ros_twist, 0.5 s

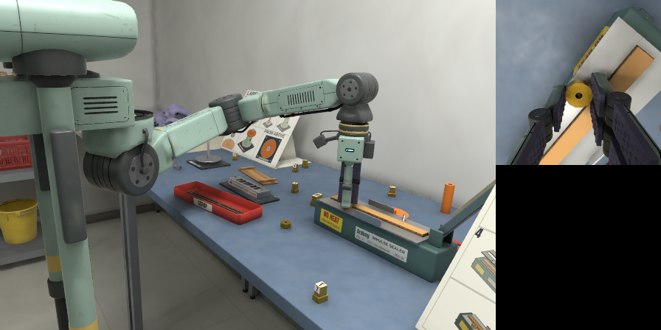R 671 -207 950, 0 0 -100, 82 57 0, 24. Base. Camera 17 -745 1246, 55 79 -27, 82 -56 2

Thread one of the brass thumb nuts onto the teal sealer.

twist: {linear: {x: 0.001, y: -0.001, z: 0.000}, angular: {x: 0.01, y: 0.00, z: 0.00}}
gripper: {position: 0.039}
cmd_vel: {linear: {x: 0.000, y: 0.000}, angular: {z: 0.000}}
